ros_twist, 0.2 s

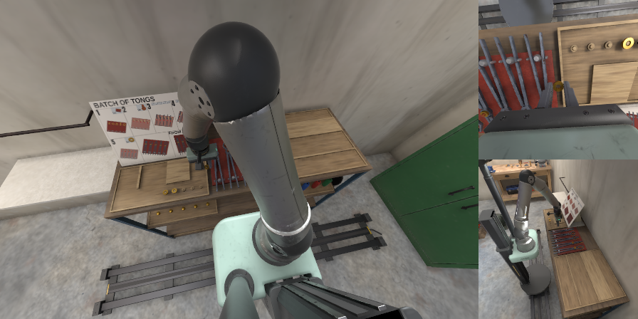R 371 212 75, 0 0 -100, 0 100 0, 21. Base. Camera 0 137 685, 52 -10 -85, -19 -98 0

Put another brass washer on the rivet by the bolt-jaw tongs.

twist: {linear: {x: 0.122, y: -0.216, z: 0.001}, angular: {x: 0.00, y: 0.00, z: 0.00}}
gripper: {position: 0.000}
cmd_vel: {linear: {x: 0.000, y: 0.000}, angular: {z: 0.00}}
